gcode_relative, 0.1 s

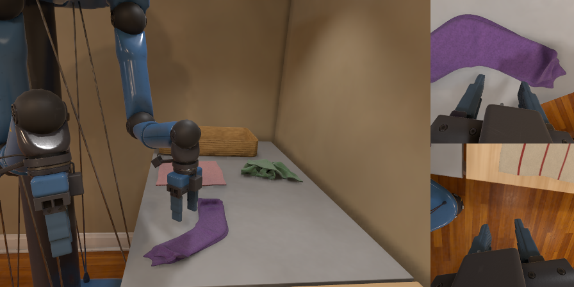R 404 -351 983, 22 -9 -97, 74 -63 23, 40. L 446 -1 886, 1 3 -100, -15 -99 -3, 56. Base. Camera 809 -650 1306, -38 88 -28, 91 42 6

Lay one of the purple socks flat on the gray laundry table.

T2 G91 G1 X1.6 Y-22.0 Z-6.5 A0.2 B0.0 C-2.7 S56.4
